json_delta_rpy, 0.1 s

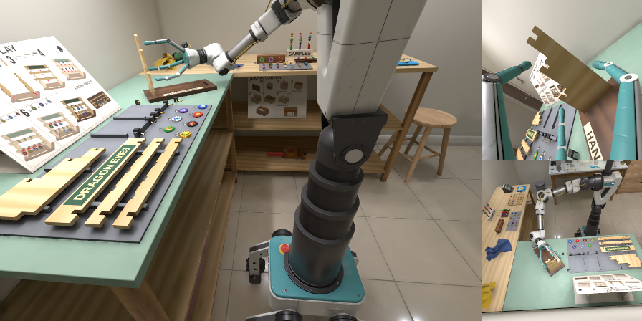R 643 -519 957, 83 55 0, 6 -8 -99, 143, tips 0 -77 200, 68 39 200, -67 39 200. Base. Camera 176 432 1143, 10 -81 -58, -99 -9 -5

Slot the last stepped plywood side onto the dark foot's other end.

{"arm": {"position": {"x": -0.1, "y": -0.6, "z": -0.5}}}
